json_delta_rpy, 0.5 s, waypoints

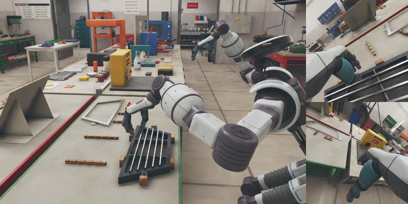R 581 -444 1196, 0 0 -100, 100 0 0, 119, tips 21 -14 152, 30 130 154, 6 130 155. L 654 454 983, 5 2 -100, -91 -41 -5, 16, tips 21 -40 153, 34 -76 155, 9 -76 154. Base. Camera 109 1454 1489, 40 -86 -31, -91 -42 0

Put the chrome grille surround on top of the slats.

{"right": {"position": {"x": 1.0, "y": -0.3, "z": -0.7}, "rotation": {"roll": 0.1, "pitch": 0.0, "yaw": 0.0}, "thumb": {"thumb_x": 0.0, "thumb_y": 0.1, "thumb_z": 0.0}, "index": {"index_x": 0.0, "index_y": -0.1, "index_z": 0.0}}, "left": {"position": {"x": 130.9, "y": -145.0, "z": 2.2}, "rotation": {"roll": -0.4, "pitch": 1.2, "yaw": -1.2}, "thumb": {"thumb_x": 0.9, "thumb_y": -1.0, "thumb_z": 0.0}, "index": {"index_x": 0.0, "index_y": -0.3, "index_z": 0.0}, "middle": {"middle_x": 0.0, "middle_y": -0.2, "middle_z": 0.1}}, "base": {"forward": 0.1, "left": -0.2, "turn_left": 0.0}}
